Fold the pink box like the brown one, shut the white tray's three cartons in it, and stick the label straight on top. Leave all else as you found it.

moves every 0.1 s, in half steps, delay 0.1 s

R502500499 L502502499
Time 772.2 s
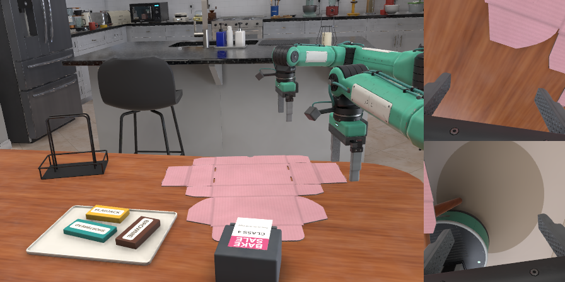C520 R561611615501600500491500600110e634569672 L575606483501600501492499600110e603564394

R502498499 L502498499
R502490499e494488499 L502492499e500486500
R503480498e494478499 L503482498e500476500
R503470498e494468499 L503472498e500466500
R503462498e494462499 L503462498e498460501
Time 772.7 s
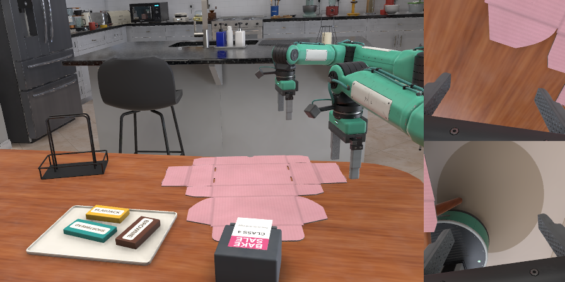C520 R561608615501600500491501600110e634567672 L575604483501600501492499600110e603562394

R502452499e493454497 L501454497e498452501
R501444497e493450497 L502446499e500444500
R502452499e493454497 L502452499e498450501
R502454499e494454499 L502454499e498454504
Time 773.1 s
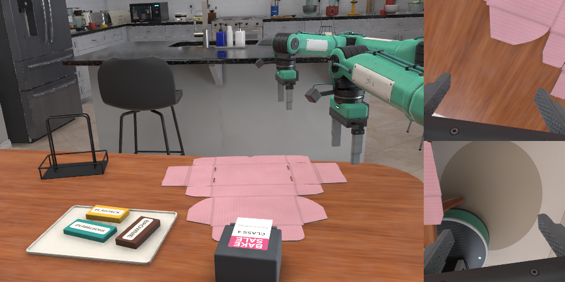C520 R561598615501600499491501600110e634558672 L575594483501600501492499600110e603553394

R502458499e496454498 L502458499e498454501
R502456499e494452499 L502456499e500450500
R503456498e494456499 L503458498e500452500
R503454498e494456499 L503456498e500454500
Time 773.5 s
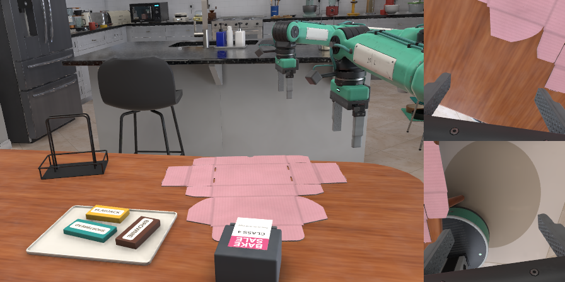C520 R561589615501600500491501600110e634549672 L575585483501600501492499600110e603543394

R502462496e494458499 L502462499e498458501
R501458497e493454497 L501458497e498454501
R502454499e494452499 L501456497e500450500
R502456499e496454498 L503458498e500452500
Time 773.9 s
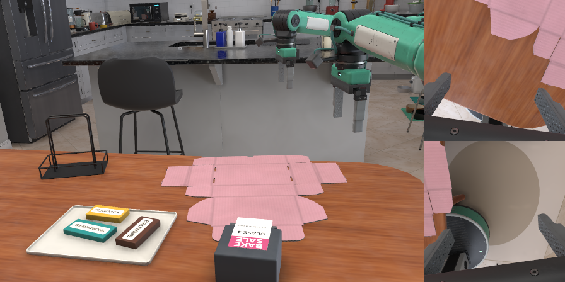C520 R561578615501600499491501600110e634537672 L575574483501600501492500600110e603532394

R503462498e496458498 L503462498e498456501
R503458498e494456499 L502458499e498454501
R502452499e494452499 L502454499e498450501
R502452499e494452499 L503454498e498450501
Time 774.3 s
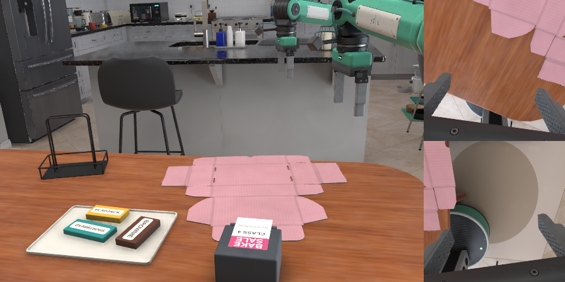C520 R561571615501600499491501600110e634531672 L575566483501600501492499600110e603525394

R503456498e494452499 L503456498e500450500
R503456498e494454499 L502456499e498452501
R502456499e494452499 L502456499e498452501
R502456499e493452497 L502458499e498452501
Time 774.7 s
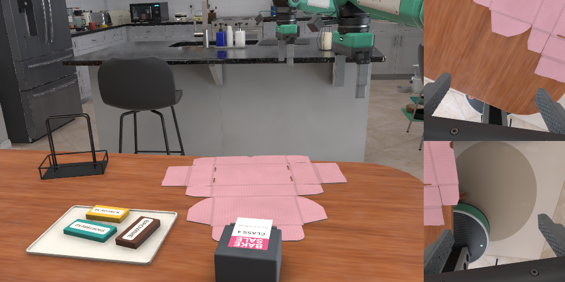C520 R561561615501600500491501600110e634521672 L575556483501600501492499600110e603515394

R503462498e494454499 L503464498e500454500
R503470498e496458498 L503472498e500460500
R503480498e494472499 L502482496e500472500
R501490497 L501492497
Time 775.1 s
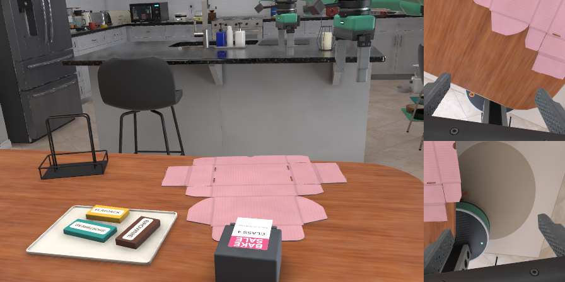C520 R561553615501600500491500600110e634512672 L575548483501600501492499600110e603506394

hold
hold
L503498498
hold
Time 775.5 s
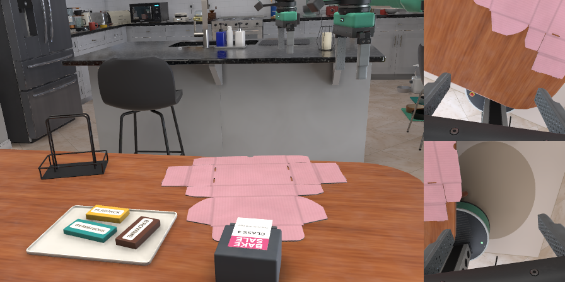C520 R561552615501600500491501600110e634510672 L575548483501600501492500600110e603505394

R502498496501500502500 L505502497500500500460
R492504477500500514500 L516524476500504500460
R480510449497498528500 L529552449500510500460
R475510431497498537500 L539570430500512500460
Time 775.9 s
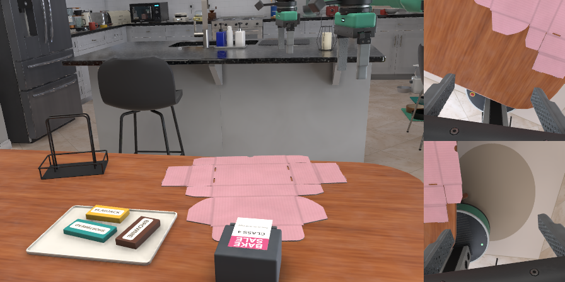C520 R560552614497600499491500600110e634510672 L576549481501600500493500600089e604506392

R472508426497498540500 L541574427501512502460
R471510428495498541500 L539574428501512502460
R472512433495498541500 L539572430498512501462
R472512433495498541500 L538572433497514499500
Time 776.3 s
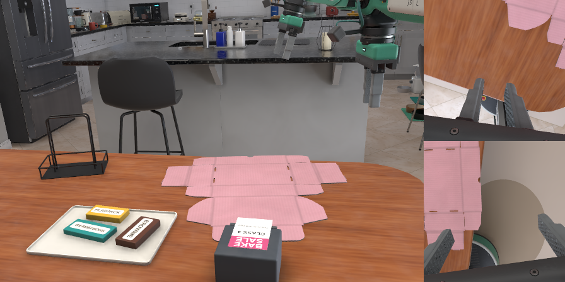C520 R554554599470595497490500599110e632512671 L584564467500600501502499600020e617514379

R473510434497498540500 L538572433500514500500
R483506454498498527500e476502489 L527548452500508500500e551508468
R495502477 L515520479e519494488
hold
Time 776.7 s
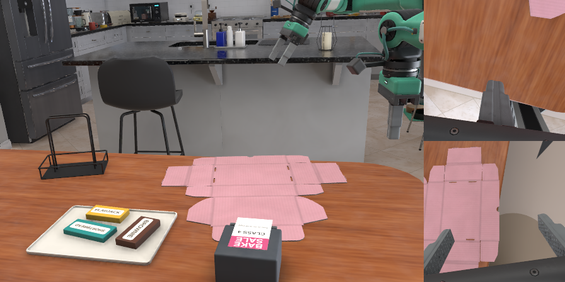C520 R549556586446584494488499599110e627514669 L591577453500600500511500599000e631519369

hold
hold
hold
hold
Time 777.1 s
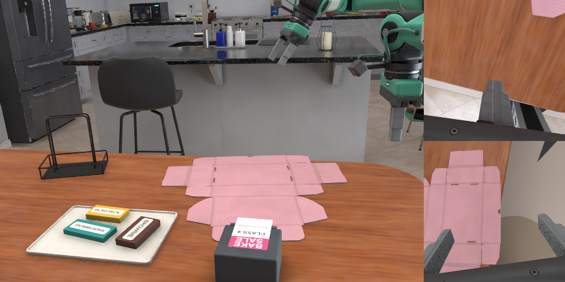C520 R548556586446584494488500599110e627514669 L591577454500600500510500599000e631519369

R506500498 L503502498
hold
hold
hold
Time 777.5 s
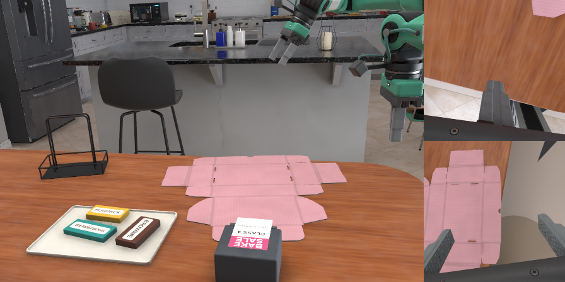C520 R549556586446584494488500599110e627514669 L591577454500600500510500599000e631519369

R541522505500502486460 L508502542500496500500
R581544508501502468460 L515502587500490500500
R601556514503502460460 L520502610500488500500
R603554513505502459460 L520502610501486502500
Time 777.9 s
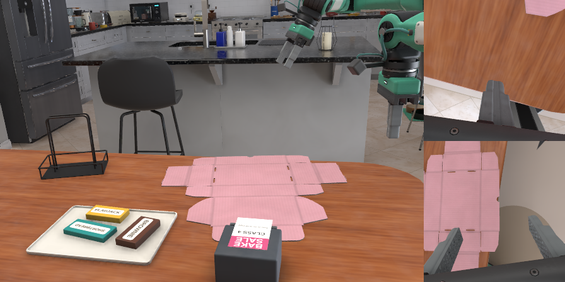C520 R557560587455589495489500599076e629515670 L593578462500600500507500600000e624520374

R605552512505502459460 L518502607501486502500e414508585
R605552509505502459463 L518500607501488502500e415502594
R605552509503502460500 L519500609500488500500
R598548509503502463500 L519502601500488500500
